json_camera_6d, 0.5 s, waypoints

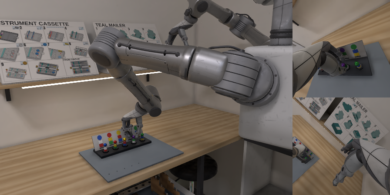R 150 -229 1161, 3 97 23, -73 -14 67, 104, tips 9 -10 133, 25 112 135, 7 113 135, -11 113 131. L -62 180 1145, 3 97 23, 87 9 -49, 20, tips 16 -33 134, 26 -69 135, 6 -69 135, -10 -43 71. Base. Camera 497, -2 -97 -23
{"right": {"position": [0.150, -0.229, 1.161], "rotation": [-0.686, 0.183, -0.705, -0.727, -0.137, 0.672], "gripper": 0.104, "thumb": [0.009, -0.010, 0.133], "index": [0.025, 0.112, 0.135], "middle": [0.007, 0.113, 0.135], "ring": [-0.011, 0.113, 0.131]}, "left": {"position": [-0.062, 0.180, 1.145], "rotation": [0.496, -0.220, 0.840, 0.868, 0.087, -0.489], "gripper": 0.020, "thumb": [0.016, -0.033, 0.134], "index": [0.026, -0.069, 0.135], "middle": [0.006, -0.069, 0.135], "ring": [-0.010, -0.043, 0.071]}, "base": [0.000, 0.000, 0.000]}

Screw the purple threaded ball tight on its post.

{"right": {"position": [0.152, -0.229, 1.162], "rotation": [-0.686, 0.180, -0.705, -0.728, -0.137, 0.672], "gripper": 0.104, "thumb": [0.009, -0.010, 0.133], "index": [0.025, 0.112, 0.135], "middle": [0.007, 0.113, 0.135], "ring": [-0.011, 0.113, 0.131]}, "left": {"position": [-0.060, 0.179, 1.146], "rotation": [-0.536, -0.182, 0.824, 0.844, -0.144, 0.517], "gripper": 0.019, "thumb": [0.016, -0.033, 0.134], "index": [0.026, -0.069, 0.135], "middle": [0.006, -0.069, 0.135], "ring": [-0.011, -0.043, 0.072]}, "base": [0.000, 0.000, 0.000]}
